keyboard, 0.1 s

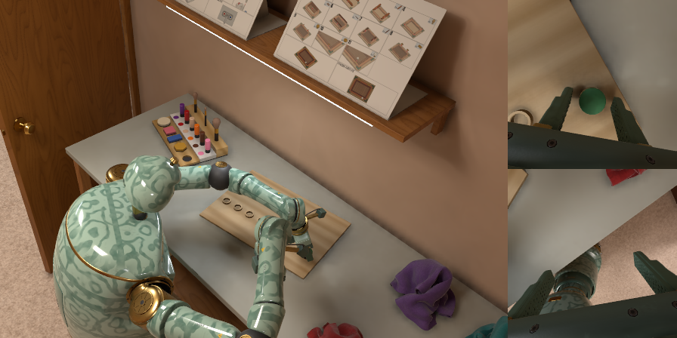R 100 1215 906, 0 100 0, 33 0 -94, 110. L 247 1380 1168, 34 94 6, 18 0 -98, 54. Base. Camera 1413, 3 66 75, 100 -5 0

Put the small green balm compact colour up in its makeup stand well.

L> x40
